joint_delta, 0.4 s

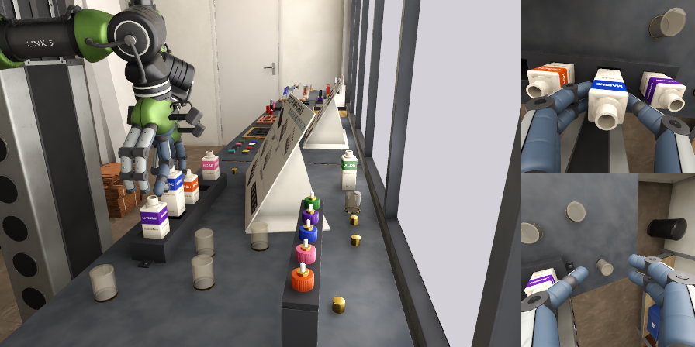R joints -12 -30 122 14 -89 102, 266 -214 182, 1 -43 -90, 0 -90 43, 52, tips 0 -35 145, 12 34 146, -12 34 146. L joints -54 -23 106 28 -53 133, 214 -30 121, 0 1 -100, 1 -100 -1, 35, tips 0 25 144, 12 -26 146, -12 -26 146. Torso joints 819. Base. Camera 550 -711 377, -18 93 -32, 98 18 -2

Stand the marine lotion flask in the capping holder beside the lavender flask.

R500500500500500500501t500500500i500500500m500500500 L499519421519548467485t500485495i500513497m500513497 B500500500
